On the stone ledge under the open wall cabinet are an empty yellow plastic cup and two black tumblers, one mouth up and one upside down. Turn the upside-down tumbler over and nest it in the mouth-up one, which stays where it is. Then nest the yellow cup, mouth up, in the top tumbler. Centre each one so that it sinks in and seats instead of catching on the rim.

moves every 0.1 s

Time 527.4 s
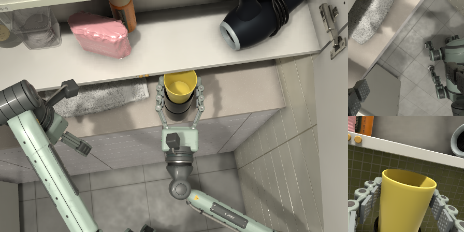C575 R505695322501492600600500499074e577710217 L441684288500600500587500450116e477654217

R500506501497500499500
R500507500499500500500
R500509500
R500510500
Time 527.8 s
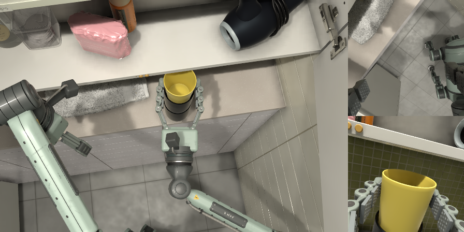C575 R505699322501494600600500499074e577711217 L441684288500600500587500450116e477654217

R500510500
R500509500
R500507500
R500505500
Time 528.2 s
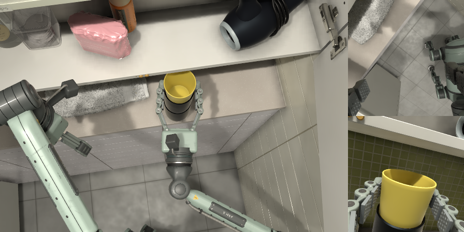C575 R505702322501493600600500499074e578713217 L441684288500600500587500450116e477654217

hold
R500504501499500500500
hold
hold
R500503501
R500502501499500500532
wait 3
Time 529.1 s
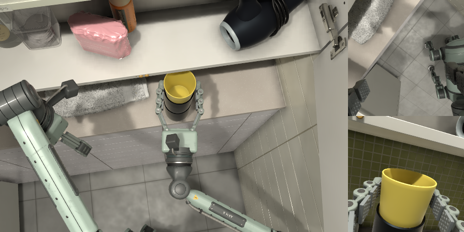C575 R506702322501494600600500499080e578713218 L441684288500600500587500450116e477654217

R500499500
hold
hold
hold
R500500499
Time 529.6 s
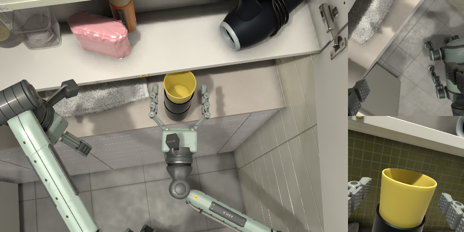C575 R506702322501494600600500499106e578713217 L441684288500600500587500450116e477654217

R500500494
R500500488
R500500479
R500500470
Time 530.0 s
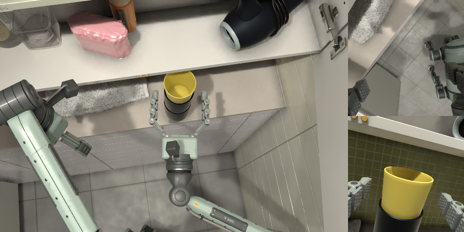C575 R505702316501494600600500499106e580713216 L441684288500600500587500450116e477654217

R501500462500501500500
R502500459500503500500e510491491
R502500462500504500500
R503500467500505500500
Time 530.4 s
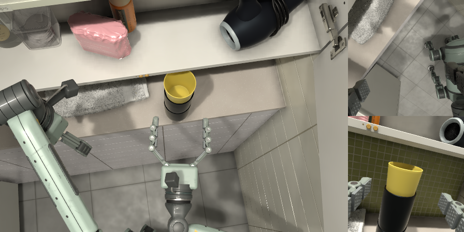C575 R506702299504494600600500496106e584710212 L441684288500600500587500450116e477654217

R503500477500505500500
R502500486
R501500494
hold
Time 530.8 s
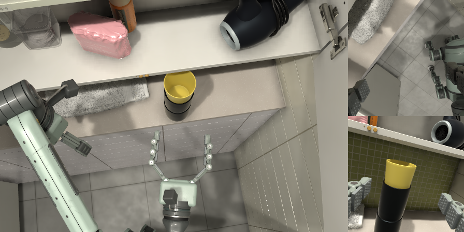C575 R507702292508494599600500492106e585708212 L441684288500600500587500450116e477654217

R500500500
hold
hold
hold
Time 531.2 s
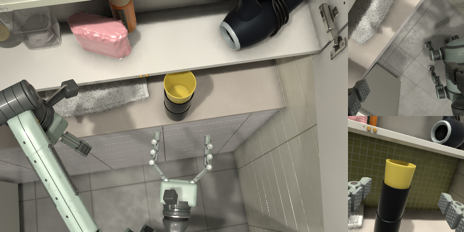C575 R507702292509494599600500491106e585708212 L441684288500600500587500450116e477654217

hold
hold
hold
hold
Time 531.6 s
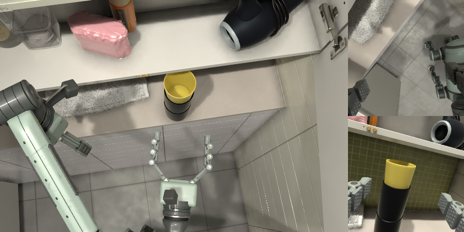C575 R507702292509494599600500491106e585708212 L441684288500600500587500450116e477654217

done
